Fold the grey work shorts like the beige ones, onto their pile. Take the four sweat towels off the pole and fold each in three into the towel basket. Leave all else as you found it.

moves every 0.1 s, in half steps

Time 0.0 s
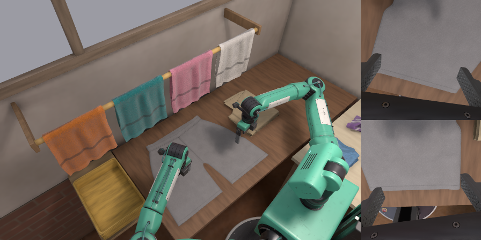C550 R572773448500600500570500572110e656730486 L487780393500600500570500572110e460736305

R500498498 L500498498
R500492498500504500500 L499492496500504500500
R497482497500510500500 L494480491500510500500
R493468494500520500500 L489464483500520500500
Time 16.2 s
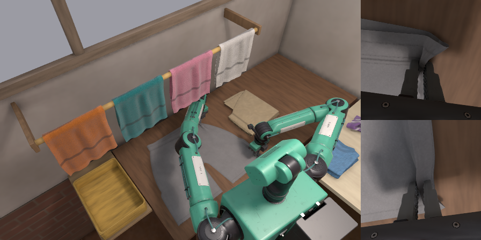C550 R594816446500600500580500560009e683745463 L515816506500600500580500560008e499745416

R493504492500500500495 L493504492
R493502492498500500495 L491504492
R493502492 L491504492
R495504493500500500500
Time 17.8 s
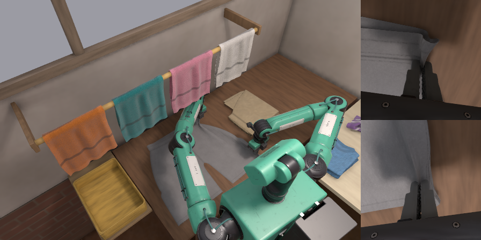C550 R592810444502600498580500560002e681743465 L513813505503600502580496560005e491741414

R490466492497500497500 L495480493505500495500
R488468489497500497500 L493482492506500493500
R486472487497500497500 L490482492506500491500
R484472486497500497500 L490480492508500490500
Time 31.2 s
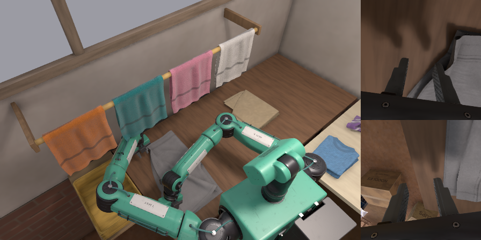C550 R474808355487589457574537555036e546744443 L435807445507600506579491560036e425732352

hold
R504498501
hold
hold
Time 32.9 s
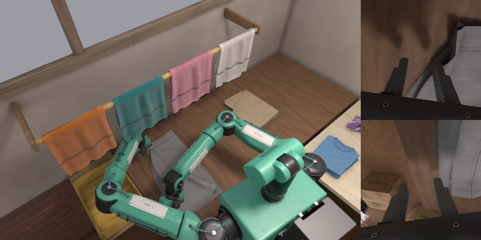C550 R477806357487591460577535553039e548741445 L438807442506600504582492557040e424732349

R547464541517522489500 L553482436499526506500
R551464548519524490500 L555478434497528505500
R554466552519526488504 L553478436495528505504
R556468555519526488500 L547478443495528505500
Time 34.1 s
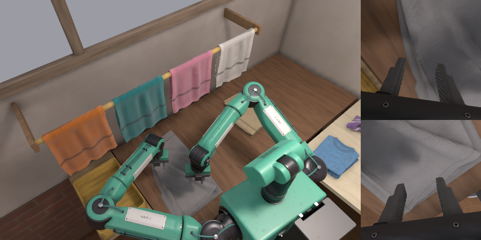C550 R509789394495600494600506504043e576709460 L461792415500600500600500499044e422725332

R553484577505532495500e571478530 L518464483500528500500
R553486579505532495500e572478526 L515464487500528500500
R553488579505532495500e575484524 L510464490500528500500
R551492576503532495500e573492524 L508462493498528500500
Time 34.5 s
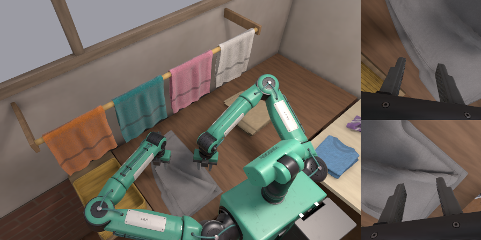C550 R520787410497600499598502480043e592705466 L464785412500600500598500478044e422723330

R552496574503532495500e571494521 L505462495498530500500
R550498574503532497500 L504460499500530500500
R550498574502534498500 L502460498500532500500
R550498572500534500500 L502456500500534500500
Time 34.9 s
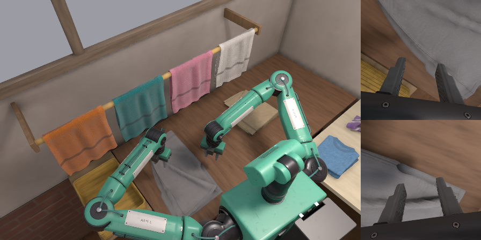C550 R530786426500600500590501457043e608704470 L464777412500600500590500457044e422721329

R550498572500534500500 L502456500500534502500e505482503
R550498574500534500500 L502456502500532502500
R548498574500534500500e574506506 L502454502500532500500
R548500574500532500500e571506503 L500454502500534500500
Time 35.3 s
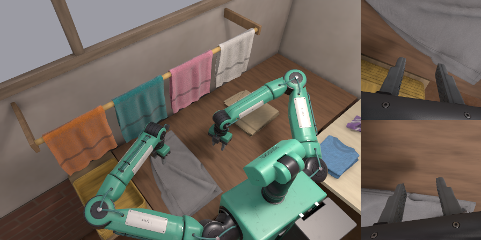C550 R540786442499600500577500436043e625706473 L464768412500600500577500436044e423717329

R548498574502532500500 L498452502500534500500
R548498574502534500500 L495450505500534500500
R545498569500532500500 L495452505500532500500
R537500557500526500500 L497460505500526500500
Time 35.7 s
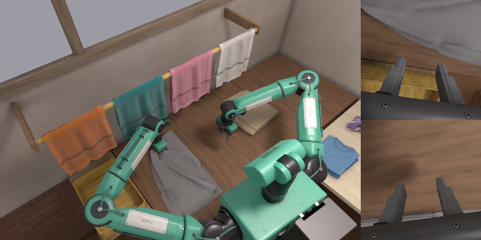C550 R550786458499600500559500419043e640709473 L463757413500600500558500419044e424715330

R526498540500518500500 L497472503500518500500
R514498521500510498500 L498482502500510500500
hold
hold
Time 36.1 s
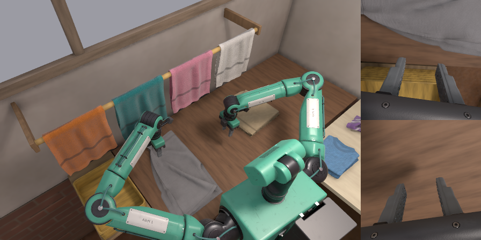C550 R553786464500600500552500414043e644710473 L462754414500600500551500414044e424714331

hold
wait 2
L500500498
hold
hold
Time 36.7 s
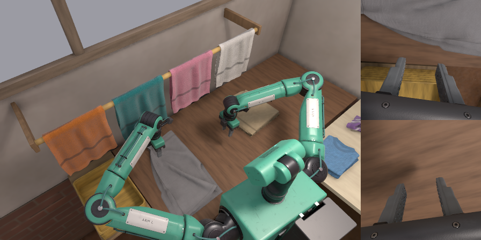C550 R553786464500600500552500415043e644710473 L462754414500600500551500414044e424714331

hold
B497503503
B487511512
B476521523
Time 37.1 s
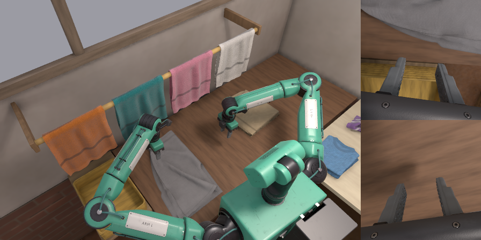C550 R550787460500600499554500416043e641710471 L460754408500600499553499415044e424714326

B468527530
R496492489502500500500 B468527530
B474522525
L505500507 B487512513
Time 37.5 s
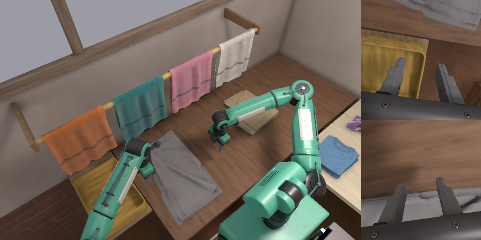C550 R537786439500600501560501420043e627710459 L451754380500600500560500420044e423714297

hold
hold
hold
hold
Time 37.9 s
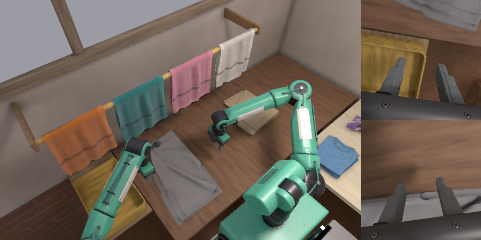C550 R537787440499600500560500420043e626710458 L452754382500600499560499420044e423714295

hold
hold
hold
hold
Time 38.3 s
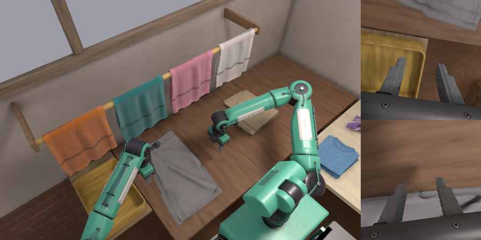C550 R537786440499600500560500420043e626710458 L452754381500600500560500420044e423714295

hold
hold
L514510501500500500506
L530524504500500500517
L545542508
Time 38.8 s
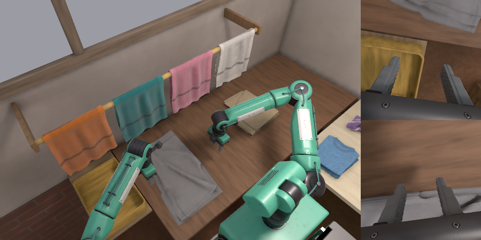C550 R537786440499600500560500420043e626710458 L455756381500600500560500420061e423715296

L553552509500500500510
L555560510
L553562509500500500510e501510535
L552564507e501510535
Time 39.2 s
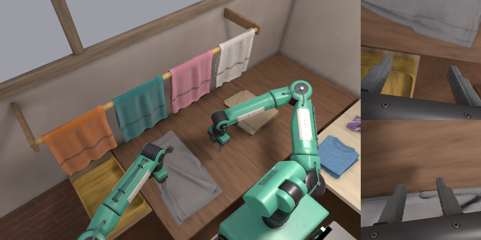C550 R537786440499600500560500420043e626710458 L465769384500600499560500420081e422717302

L550564507502500500510e499518535
L543566507e500520537
L540566506500500498511
L538566506
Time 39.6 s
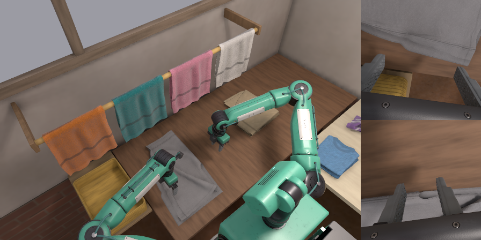C550 R537786440499600500560500420043e626710458 L475783386500600500560500420102e422721310

L536568506500500500508
L534570505
L530570502502500500500e505526536
L526572502
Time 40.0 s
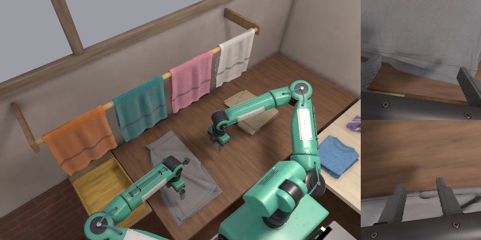C550 R537786440499600500560500420043e626710458 L482799387500600500560500420110e423727318

L522570503
L514560501
L504542499
L500522498
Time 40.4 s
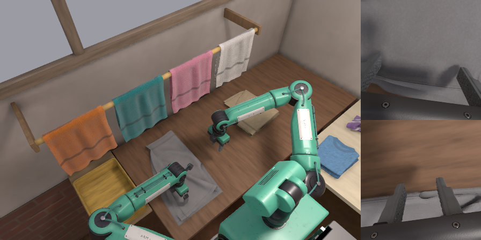C550 R537786440499600500560500420043e626710458 L485811388500600500560500420110e423733323

hold
hold
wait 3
L498498498
hold
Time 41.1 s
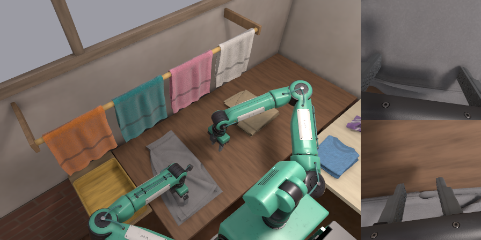C550 R537786440499600500560500420043e626710458 L484812388500600500560500420110e423734323

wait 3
L500500498
hold
L500502498
hold
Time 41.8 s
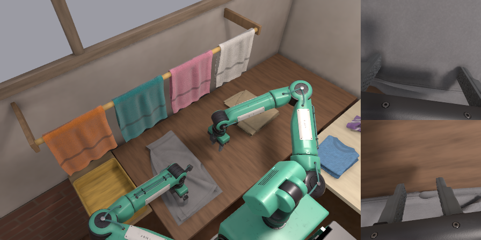C550 R537786440499600500560500420043e626710458 L484813388500600500560500420110e423734323

hold
L502500498
hold
L500502498
hold
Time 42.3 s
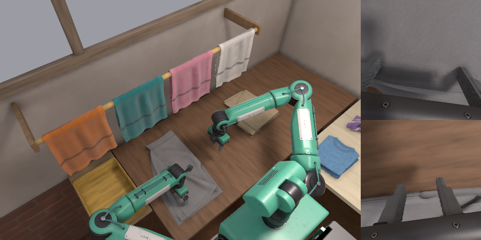C550 R537786440499600500560500420043e626710458 L484814387500600500560500420110e423735323

L498502498
L495500495
L491500492
L492500490
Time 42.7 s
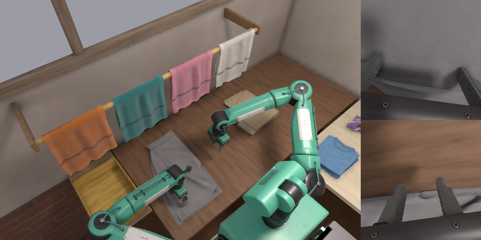C550 R537786440499600500560500420043e626710458 L483814387500600500560500420110e422735321

L491502492
L491502492
L491500492
L491500492
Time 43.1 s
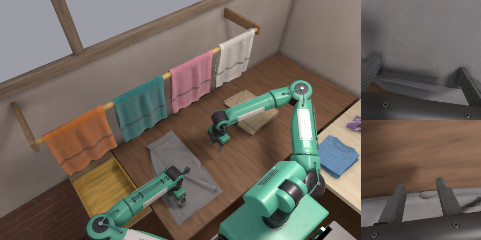C550 R537786440499600500560500420043e626710458 L481814385500600500560500420110e422735319

L491500492
L491502492
L493502492
L497500495
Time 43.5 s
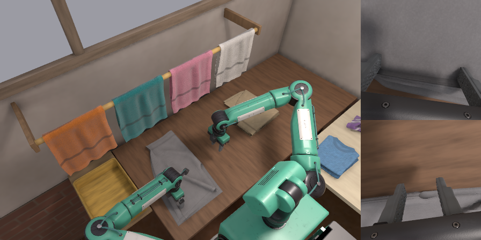C550 R537786440499600500560500420043e626710458 L479815384500600500560500420110e421736316

hold
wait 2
L497498495
L493498494
L490498492
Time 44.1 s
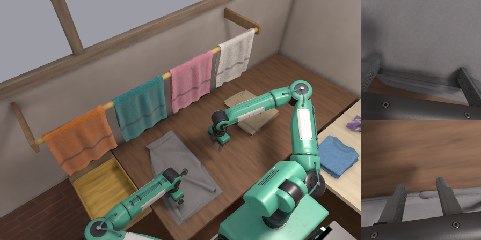C550 R537786440499600500560500420043e626710458 L478815383500600500560500420110e421736315

L488498489
L486498487
L486498487500498500500
L486498487
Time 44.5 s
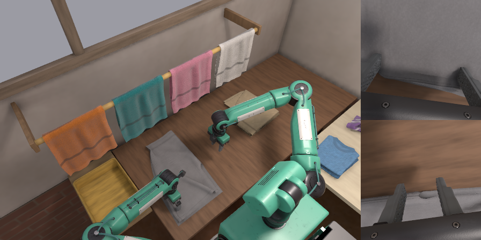C550 R537786440499600500560500420043e626710458 L475815381500600500561500420110e420736311

L486498487
L486498487
L486498489
L486500489
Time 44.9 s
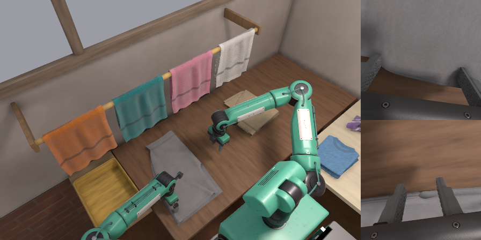C550 R537786440499600500560500420043e626710458 L472814378500600500561500421110e419736307

L486500489
L486498487
L486498487
L486498487
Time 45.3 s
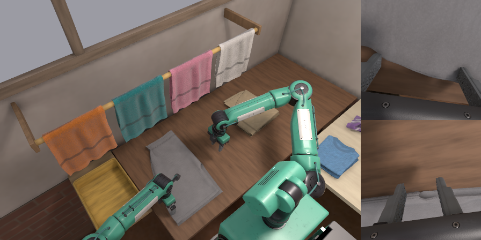C550 R537786440499600500560500420043e626710458 L469815376500600500561500421110e418737303

L488496489
L488492489e501492488
L488490489
L490488490
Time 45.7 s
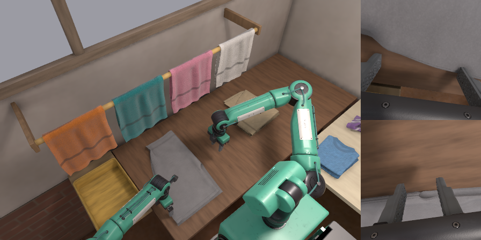C550 R537786440499600500560500420043e626710458 L466813374500600500561500421110e418736299

L490488492
L491488492
L495492495
L498496498
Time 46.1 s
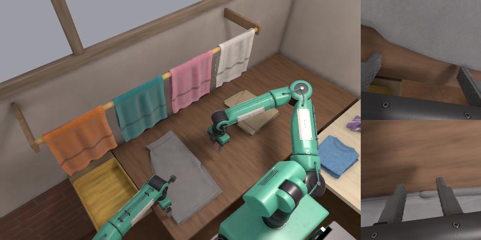C550 R537786440499600500560500420043e626710458 L465812373500600500561500421110e418735296

hold
L500498498
hold
R500500500 L502498500500500500494
R489508502 L501496515
R476520507500500502503 L497494532500500498483
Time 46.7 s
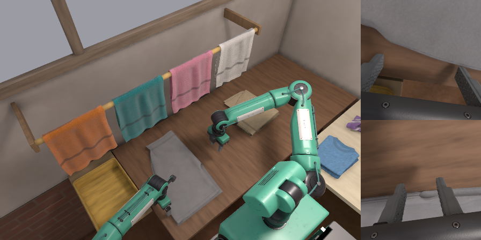C550 R536787440499600500560500420043e625710458 L464811374500600500561500421104e418735297

R462532514 L495492554
R451540520498500502500 L493490570500500498488
R444540523497500503500 L492488578502502498500e509492561
R444538523497500503500 L492488578502502498488
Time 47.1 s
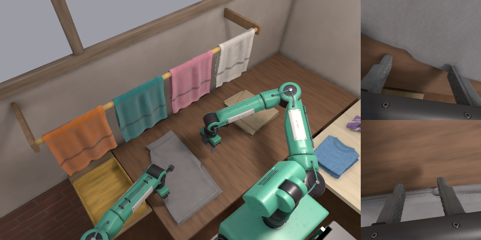C550 R526795444498600498560500420046e616715460 L463810388502600500560499420081e419734308

R446534523499500504500 L492490576502500498500
R447532526499500504503 L492492576502500498488
R447528530499500504500e451522502 L490494576503500497500
R446522531499500504500e451520500 L490494576503500497493
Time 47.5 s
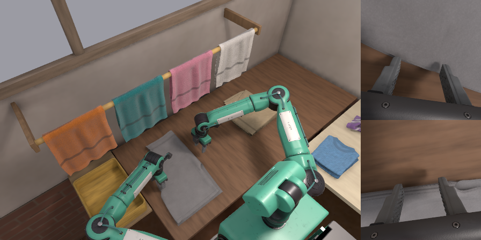C550 R514802450496600497560500420049e605720461 L460808404504600501560499420057e422735320

R448516534497500503500e457522499 L488494577504500499500
R452512535497500503500 L488496575
R453510537499500504500 L488498575502500498500e524506558
R450506541 L488500577
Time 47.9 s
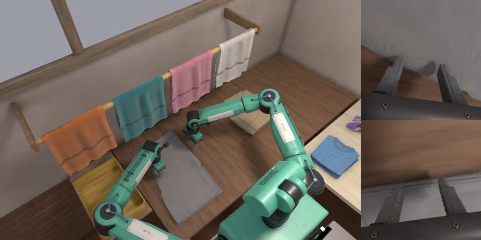C550 R503806458494600495560499420049e596725461 L457808421505600503560499420050e427736332

R450504542499500504500 L486500577
R450502542 L486500577502500500500
R450504544499500504500 L485500579504500499500
R448504544 L486500577e541516566
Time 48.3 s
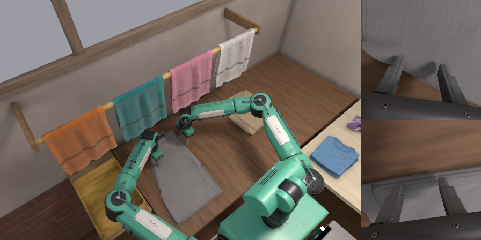C550 R492807467492600494560500420049e586730459 L454808438506600503560499420050e433739345

R450504542500500502500 L484502574e546514563
R448504544499500504500 L482502574502500500500e553516569
R443508547 L479504577
R445514546500500502500 L480508575
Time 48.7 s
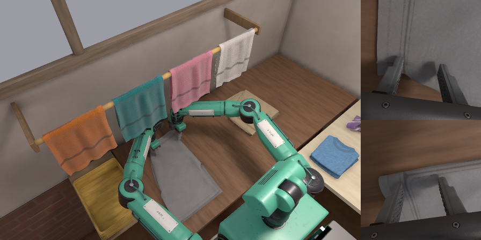C550 R480809477491599493560500420049e574736455 L450809454507600504560499420050e444742359

R463518531 L487516550502500500500
R483520515 L495520523
R495510503 L497512505
hold
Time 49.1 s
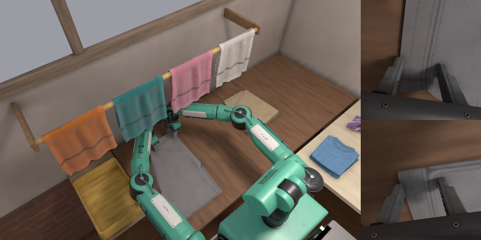C550 R474813482490599492560500420049e566742451 L448813461507600504560499420050e451746367

hold
hold
R503500495 L501500494
R504502493 L502500490502498500500
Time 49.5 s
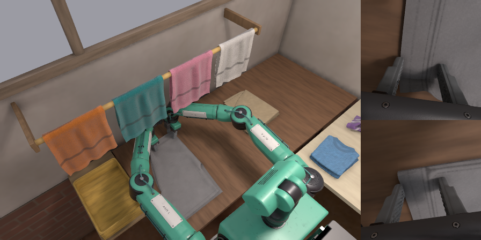C550 R474813481490599493560500420049e566742452 L448813461507600505560500420050e451746366

R506502491 L503500488
R506502491 L502500490
L501500494
hold
hold
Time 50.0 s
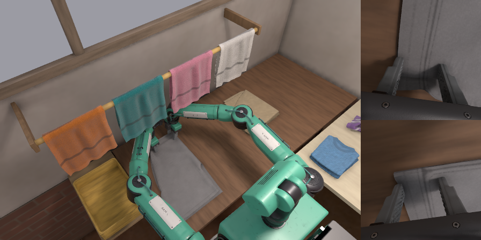C550 R475814481490599493560500420049e567741452 L448814460507600506560500420050e449746364

hold
hold
hold
R501498496
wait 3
R502500498 L503500497
R500502498 L503502497
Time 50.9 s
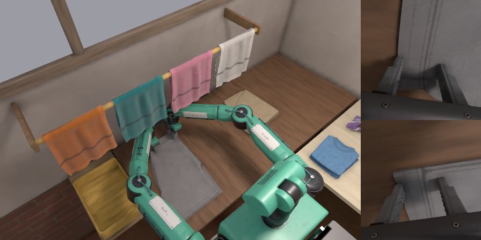C550 R475814480490599493560500420049e567741452 L448814460507600506560500420050e449746364

R500504498 L500506498
R500506498 L500506498
R500506498 L502506498
R501506496 L502506498
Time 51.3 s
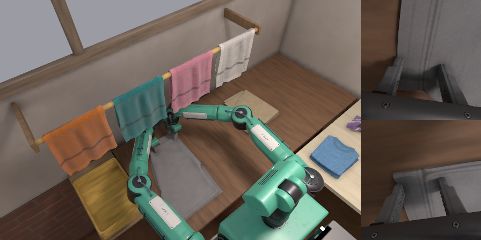C550 R475815480490599493560500420049e566742452 L448815460507600506560500420050e449747364

R501506496
R500508498
hold
L502506498
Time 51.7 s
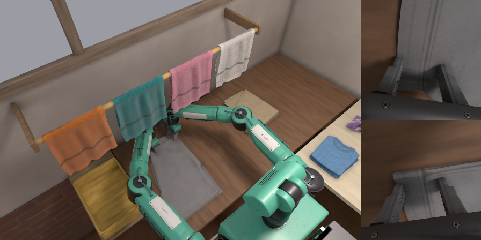C550 R475816480490599493560500420049e566743452 L448815460507600506561501420050e449747365

R503506497500502500492 L503508497500500500491
R503506495 L505506495
R503506495502500500493 L506506493498500500495
R506506493 L506506491
